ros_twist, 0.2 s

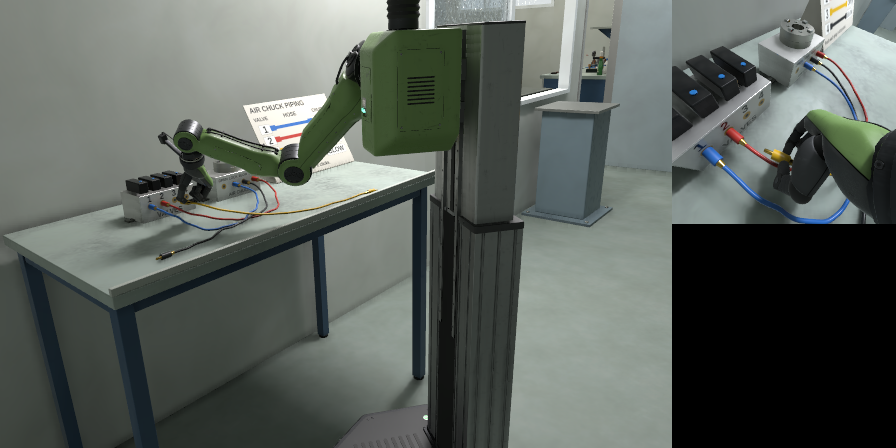R 553 -421 911, 44 7 -90, -58 -74 -34, 3, tips 17 34 106, 19 58 108, 6 45 63, -10 42 56. Base. Camera 413 1120 1343, -17 -93 -32, -98 20 -4

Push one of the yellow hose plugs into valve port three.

twist: {linear: {x: 0.038, y: -0.098, z: -0.018}, angular: {x: 0.11, y: 0.00, z: -0.70}}
gripper: {position: 0.000}
thumb: {thumb_x: 0.000, thumb_y: 0.000, thumb_z: 0.000}
index: {index_x: 0.000, index_y: 0.000, index_z: 0.000}
middle: {middle_x: 0.000, middle_y: 0.000, middle_z: 0.000}
ring: {ring_x: 0.000, ring_y: 0.000, ring_z: 0.000}
cmd_vel: {linear: {x: 0.000, y: 0.000}, angular: {z: 0.00}}
